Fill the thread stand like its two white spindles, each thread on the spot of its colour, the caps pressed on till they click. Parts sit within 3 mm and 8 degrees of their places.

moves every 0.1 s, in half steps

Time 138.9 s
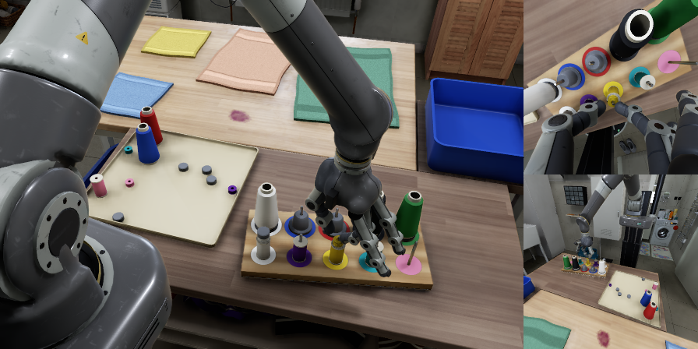C544 R537675393499600502580502440017t500478675i530615665m500519677r470613667e472532395

R430466517500494500500i500510492
R411472524498492500500m500506500r500508492e423464496
R401480526498492500500i500502498r500503497e417468495
R397488527500492500500r500503497e420472493
R397492527500492500500r500503497
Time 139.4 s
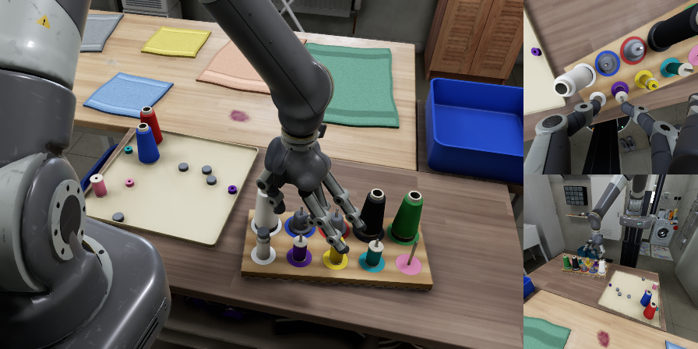C544 R513668400499600502584502446034t500470676i530624657m500528678r470619662e452522393

R395494527498490500500r500506495
R395498527498490500500
R396502529500492502500r500505496
R397504527500492502500r500503497
R397506527500490500500
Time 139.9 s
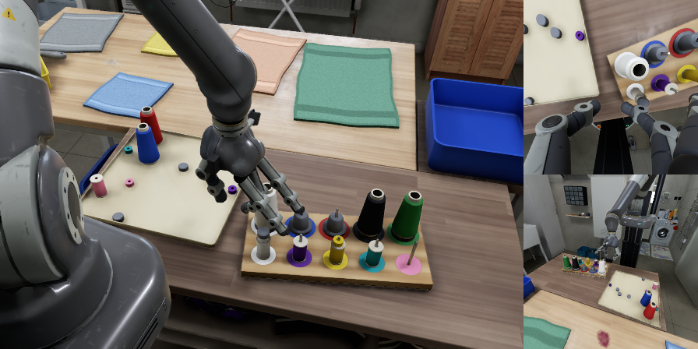C544 R485668407499600501588501453034t500470676i530625657m500528678r470624658e432518388

R395510527500490500500r500501499
R395512527500492500500e426508485
R397514527498492500500e426512483
R398516529500490500500e432514483
R399518526500490500500e436516483
